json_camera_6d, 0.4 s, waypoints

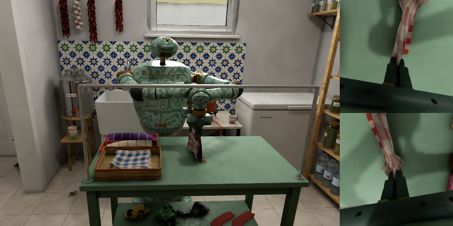R 119 89 1284, -2 96 29, -99 2 -13, 4. L 139 123 1172, -1 95 31, 99 -3 14, 4. Base. Camera 596, 2 -95 -30
{"right": {"position": [0.119, 0.089, 1.284], "rotation": [0.134, 0.294, -0.946, -0.991, 0.020, -0.134], "gripper": 0.004}, "left": {"position": [0.139, 0.123, 1.172], "rotation": [-0.140, -0.311, 0.940, 0.990, -0.030, 0.137], "gripper": 0.004}, "base": [0.000, 0.000, 0.000]}

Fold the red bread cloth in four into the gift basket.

{"right": {"position": [0.111, 0.038, 1.262], "rotation": [0.150, 0.304, -0.941, -0.988, 0.025, -0.150], "gripper": 0.004}, "left": {"position": [0.136, 0.072, 1.149], "rotation": [-0.161, -0.302, 0.940, 0.987, -0.036, 0.157], "gripper": 0.003}, "base": [0.000, 0.000, 0.000]}
